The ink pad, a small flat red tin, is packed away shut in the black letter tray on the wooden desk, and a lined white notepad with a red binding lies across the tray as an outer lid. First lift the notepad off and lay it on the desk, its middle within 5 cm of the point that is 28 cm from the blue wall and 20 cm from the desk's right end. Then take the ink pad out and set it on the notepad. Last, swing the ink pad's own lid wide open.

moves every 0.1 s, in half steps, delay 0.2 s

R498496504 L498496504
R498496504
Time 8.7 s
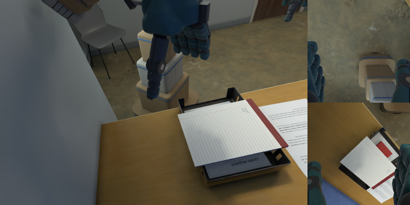C548 R502569338499600501559500581156t500404681i543593684m514593684r486593684l457593684e435529378 L653597465500600501442500419157t500597680i543407683m514407683r486407683l457407683e592545519

Re516506502 L500490504e503482490
R500498504e516504504 L500482504e503474490
Re517500506 L500474504e503466490
Re517498508 L498470504e503460490
Re515494510 L498464504e503456490
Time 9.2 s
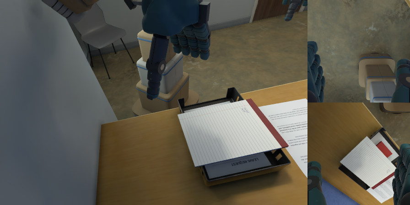C548 R502569338499600501559500581156t500404681i543593684m514593684r486593684l457593684e435528378 L653595465500600501442500419157t500597680i543407683m514407683r486407683l457407683e592543519

Re515492510 L498462504e503452490
Re517492512 L498458504e503448490
Re517490512 L498458504e503446490
Re517490512 L500456504e503446490
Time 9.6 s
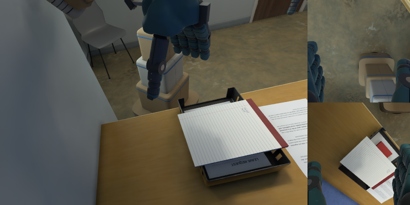C548 R502569338499600501559500581156t500404681i543593684m514593684r486593684l457593684e435526380 L653588465500600501442500419157t500597680i543407683m514407683r486407683l457407683e592537520

Re517488512 L500458504e503448490
Re519490510 L498460504e503450490
R500494502e519490510 L498464504e503454490
Re517492508 L498468504e503458490
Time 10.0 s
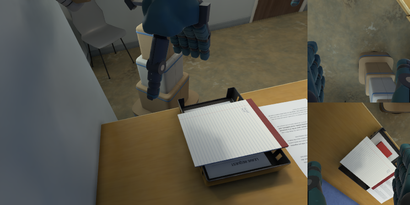C548 R502569338499600501559500581156t500404681i543593684m514593684r486593684l457593684e436522383 L653580465500600501442500419157t500597680i543407683m514407683r486407683l457407683e592528520

R498494504e517494506 L498474504e503464490
Re516496504 L498480504e503470490
L500488504e505476491
hold
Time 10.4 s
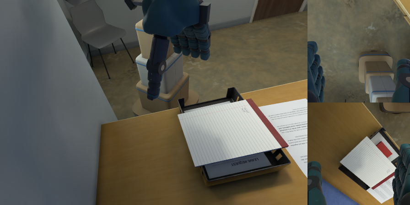C548 R502569338499600501559500581156t500404681i543593684m514593684r486593684l457593684e436519385 L653573465500600501442500419157t500597680i543407683m514407683r486407683l457407683e591521520

hold
L498494504
L498494504
hold
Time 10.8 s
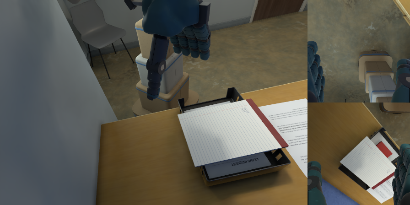C548 R502569338499600501559500581156t500404681i543593684m514593684r486593684l457593684e436518385 L653572465500600501442500419157t500597680i543407683m514407683r486407683l457407683e592520519

R501500508496498500500t500504500i500496500m500496500r500496500l500496500
R508516517490492503500t500509500i500490500m500490500r500490500l500490500
R515532530483484504500t500511500i500489500m500489500r500489500l500489500
R521546539479478506500t500510499i500489499m500489499r500489499l500489499
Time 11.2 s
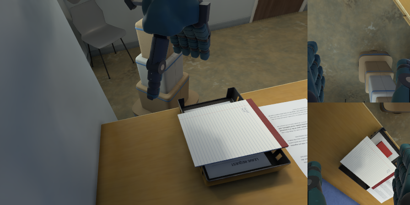C548 R502569338499600500558501581156t500405681i543592684m514592684r486592684l457592684e436519385 L653572465500600501442500419157t500597680i543407683m514407683r486407683l457407683e592520519

R525552543475476505500t500510499i500489500m500489500r500489500l500489500
R525554543473476505500t500510499i500489500m500489500r500489500l500489500
R523554543473476505500t500510499i500488500m500488500r500488500l500488500
R523554543473476505500t500511500i500489500m500489500r500489500l500489500
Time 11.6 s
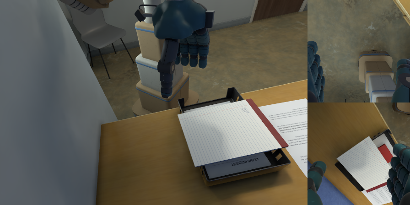C548 R507579345497599485545515588134t500417681i543578684m514578684r486578684l457578684e439532395 L653572465500600501442500419157t500597680i543407683m514407683r486407683l457407683e592520519

R525556543473476507500t500511500i500489500m500489500r500489500l500489500
R525556543473476507500t500512500i500489500m500489500r500489500l500489500
R525558543473474505500t500511500i500489500m500489500r500489500l500489500
R523558543473474505500t500511500i500489500m500489500r500489500l500489500
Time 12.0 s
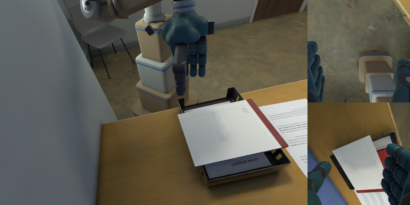C548 R512592353497594465528534590110t500428681i543564684m514564684r486564684l457564684e443548416 L653572465500600501442500419157t500597680i543407683m514407683r486407683l457407683e591520519

R523556543471476505500t500511500i500488500m500488500r500488500l500488500
R523556543471476505500t500511500i500488500m500488500r500488500l500488500
R523558543473476505500t500511500i500488500m500488500r500488500l500488500
R523556541473476505500t500512500i500488500m500488500r500488500l500488500
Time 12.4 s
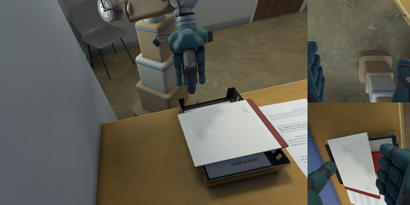C548 R517604361502585448510552585085t500440681i543551684m514551684r486551684l457551684e448559443 L653572465500600501442500419157t500597680i543407683m514407683r486407683l457407683e591520519

R520550539475478505500t500512500i500487500m500487500r500487500l500487500
R515538530482482502500t500512500i500487500m500487500r500487500l500487500
R510524519490488501500t500512500i500488500m500488500r500488500l500488500
R503512510496494500500t500512500i500494500m500494500r500494500l500494500
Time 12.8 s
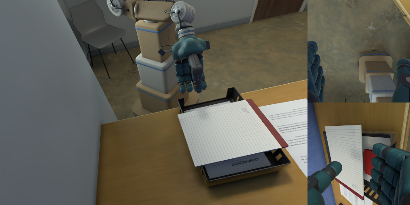C548 R523617370509573432491569572054t500453681i543534684m514534684r486534684l457534684e452560467 L653572465500600501442500419157t500597680i543407683m514407683r486407683l457407683e591520519

Rt500513500i500496500m500496500r500496500l500496500
Rt500502499
Rt500509497i500495498m500495498r500495498l500495498
Rt500504500i500499500m500499500r500499500l500499500
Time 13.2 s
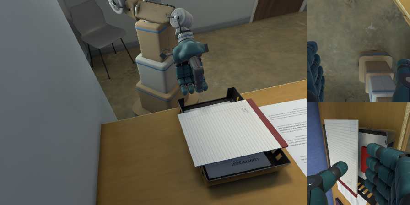C548 R524620372512570430489571570033t500466681i543525684m514525684r486525684l457525684e452560469 L653572465500600501442500419157t500597680i543407683m514407683r486407683l457407683e592520519

Rt500504500
R496496502t500503501
Rt500504499i500499499m500499499r500499499l500499499
Rt500501500i500501500m500501500r500501500l500501500
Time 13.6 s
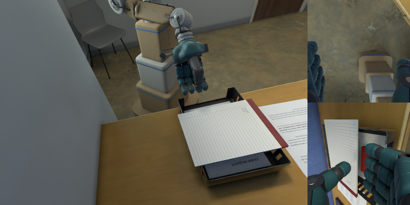C548 R524620372512571430489571570028t500470680i543524684m514524684r486524684l457524684e452560469 L653572465500600501442500419157t500597680i543407683m514407683r486407683l457407683e592520519

Rt500502500i500501500m500501500r500501500l500501500
hold
hold
R507510493492500499500
R516526484484500498500
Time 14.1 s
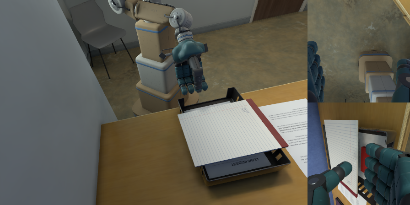C548 R524620372512571430489571570026t500472680i543524683m514524683r486524683l457524683e452560469 L653572465500600501442500419157t500597680i543407683m514407683r486407683l457407683e592520519

R523540477478502497500
R527546473474502497500
R531544474474500497500
R533540474474498495500
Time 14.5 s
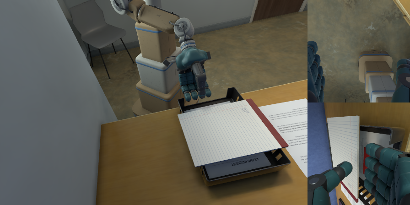C548 R528628367512559420490581558025t500473680i543524683m514524683r486524683l457524683e457560465 L653572465500600501442500419157t500597680i543407683m514407683r486407683l457407683e592520519

R537526474484498496500
R544512473
R550500470500500500500
R550498472
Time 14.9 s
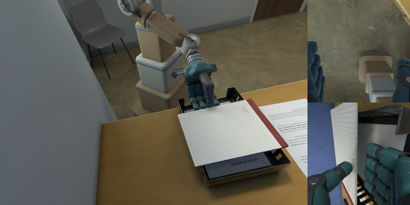C548 R536634361514548413492588547025t500473680i543524683m514524683r486524683l457524683e465560458 L653572465500600501442500419157t500597680i543407683m514407683r486407683l457407683e591520519

R545498475
R537496478
R520496488
R506494497
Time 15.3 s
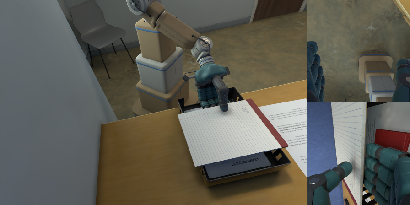C548 R547635355514548413492588547025t500473680i543524683m514524683r486524683l457524683e477557448 L653572465500600501442500419157t500597680i543407683m514407683r486407683l457407683e591520519

hold
Rt500501500i500498500m500498500r500498500l500498500
Rt500504500i500495500m500495500r500495500l500495500
hold
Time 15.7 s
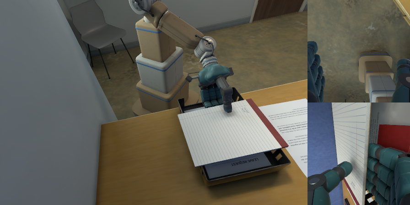C548 R548635354514548414492587548025t500473680i543524683m514524683r486524683l457524683e480556446 L653572465500600501442500419157t500597680i543407683m514407683r486407683l457407683e591520519

Rt500504500i500495500m500495500r500495500l500495500
Rt500504500i500495500m500495500r500495500l500495500
Rt500504500i500495500m500495500r500495500l500495500
Rt500504500i500495500m500495500r500495500l500495500
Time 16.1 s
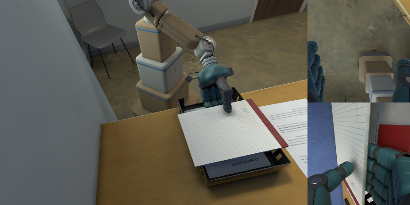C548 R549635354514549414492587548015t500477680i543518683m514518683r486518683l457518683e480556446 L653572465500600501442500419157t500597680i543407683m514407683r486407683l457407683e591520519

Rt500504500i500495500m500495500r500495500l500495500
R498496502t500504500i500495500m500495500r500495500l500495500
Rt500499500i500501500m500500499r500499500l500498500
Rt500508497i500497498m500497498r500497498l500497498
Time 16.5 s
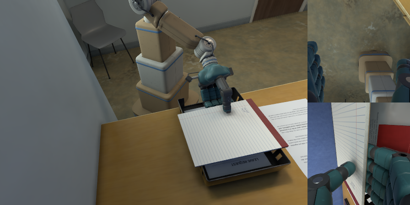C548 R548635354514549414492587548007t500480680i543513684m514513684r486513684l457513684e480556446 L653572465500600501442500419157t500597680i543407683m514407683r486407683l457407683e591520519

Rt500518492i500493497m500493497r500493497l500493497
Rt500527487i500488495m500488495r500488495l500488495
hold
Ri500488495m500488495r500488495l500488495
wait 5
R498496504
hold
hold
hold
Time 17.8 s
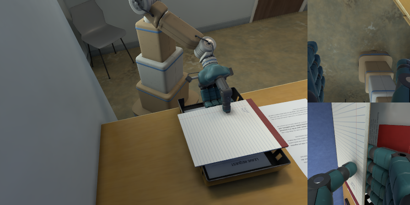C548 R548635354514548413492588547003t500483679i543512683m514512683r486512683l457512683e480556446 L653572465500600501442500419157t500597680i543407683m514407683r486407683l457407683e591520519

R492474501490500499500
R484454498480500498500
R478440497472500495500
R476432495468500494500
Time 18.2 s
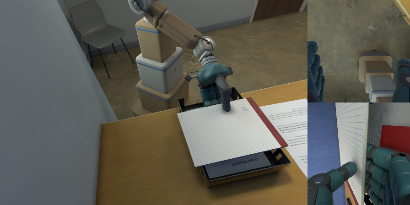C548 R547631354514542410493591541002t500483679i543512683m514512683r486512683l457512683e477557448 L653572465500600501442500419157t500597680i543407683m514407683r486407683l457407683e591520519

R476430495466500494500
R478430495466500496500
R482442496472500497500
R486456496478502497500
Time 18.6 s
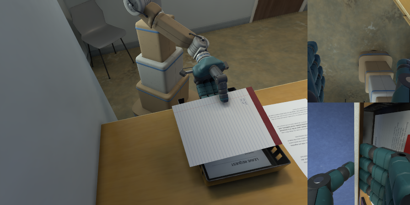C548 R543618353516523404496597523002t500482679i543511682m514511682r486511682l457511682e473558452 L653572465500600501442500419157t500597680i543407683m514407683r486407683l457407683e591520519

R490476499
R496488502494500499500
hold
hold
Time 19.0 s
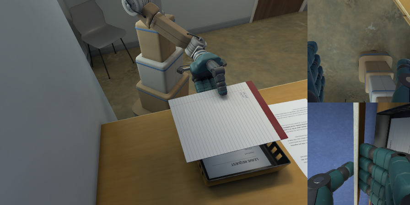C548 R541611352516512402498599511002t500482679i543511682m514511682r486511682l457511682e471559453 L653572465500600501442500419157t500597680i543407683m514407683r486407683l457407683e591520519

hold
hold
R498492500
hold
hold
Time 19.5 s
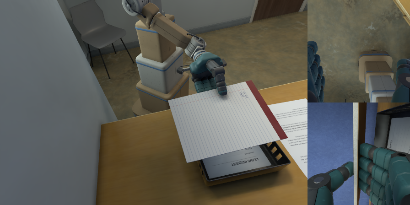C548 R541611352516511402498599511002t500482679i543511682m514511682r486511682l457511682e471559453 L653572465500600501442500419157t500597680i543407683m514407683r486407683l457407683e591520519

hold
R471498490
R444500479
R419504468
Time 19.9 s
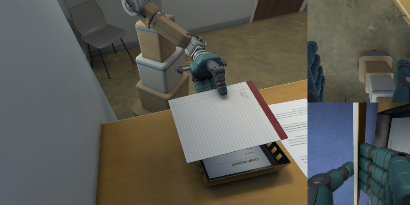C548 R541611352516511402498599511002t500482679i543511682m514511682r486511682l457511682e471559453 L653572465500600501442500419157t500597680i543407683m514407683r486407683l457407683e591520519

R410504463
R402506460
R404506460496500502500
R404506460
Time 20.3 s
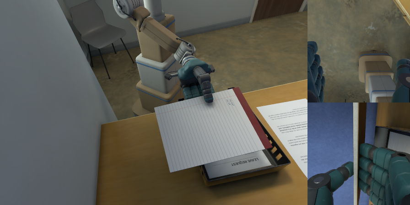C548 R526613345516512402498599511002t500482679i543511682m514511682r486511682l457511682e459560451 L653572465500600501442500419157t500597680i543407683m514407683r486407683l457407683e591520519

R406504460
R404504462
R404504462
R406508462
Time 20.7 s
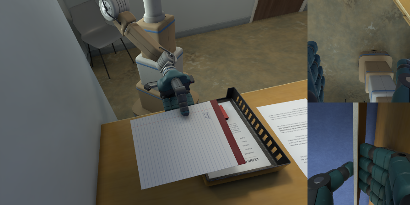C548 R505615336516511402498599511002t500482679i543511682m514511682r486511682l457511682e445559446 L653572465500600501442500419157t500597680i543407683m514407683r486407683l457407683e592520519

R412512465
R429530473504502500500
R452550484512502503500
R478558495518502504500
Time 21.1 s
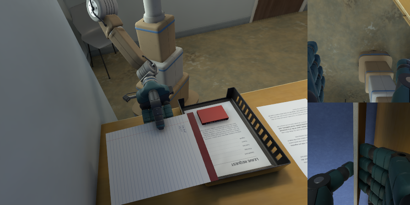C548 R485619327516511402498599511002t500482679i543511682m514511682r486511682l457511682e435556440 L652572465500600501442500419157t500597680i543407683m514407683r486407683l457407683e592520519

R492556503524502505500
R499544506528502505500
R497530508532502506500
R499524508534500506500
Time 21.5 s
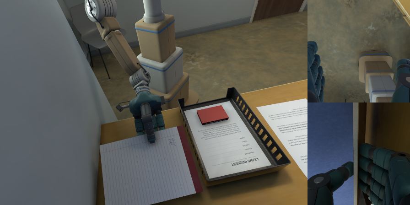C548 R478633324515527405495596527002t500482679i543511682m514511682r486511682l457511682e436555435 L653572464500600501442500419157t500597680i543407683m514407683r486407683l457407683e592520519

R501522508534498504500
R501522506534498504500
R501522506532498506500
R503520506526500503500
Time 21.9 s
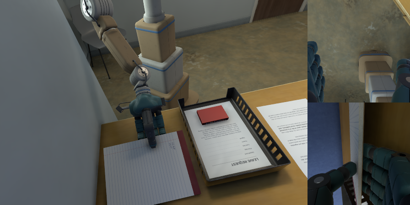C548 R478639325513547413492588547001t500484678i543511683m514511683r486511683l457511683e432554434 L652572465500600501442500419157t500597680i543407683m514407683r486407683l457407683e592520519

R502512504522500503500t500520491
R500504504524500505500t500515493i500489495m500489495r500489495l500489495
R500498502532498504500t500512496i500490496m500490496r500490496l500490496
R500498502538498505500t500505498i500495498m500495498r500495498l500495498
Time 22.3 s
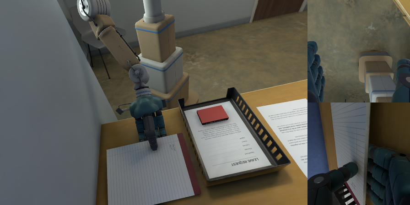C548 R478644326511565425490576564002t500485677i543513684m514513684r486513684l457513684e430552430 L653572464500600501442500419157t500597680i543407683m514407683r486407683l457407683e592520519

R500500504540498505500t500500501i500500499m500500499r500500499l500500499
R499504506539500507500t500499501i500500499m500500499r500500499l500500499
R499502506537500507500
R498500504536500504500t500501500i500497498m500497498r500497498l500497498
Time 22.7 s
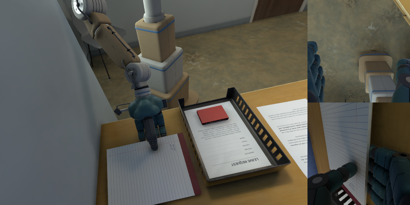C548 R478644326509580440487560579010t500482677i543518685m514518685r486518685l457518685e429549422 L652572465500600501442500419157t500597680i543407683m514407683r486407683l457407683e592520519

R495500505534500504500t500502499i500497498m500497498r500497498l500497498
R495500505530500506500t500497500i500503497m500503497r500503497l500503497
R495500507528500505500t500495502
R495498505522500505500t500494502i500500497m500500497r500500497l500500497
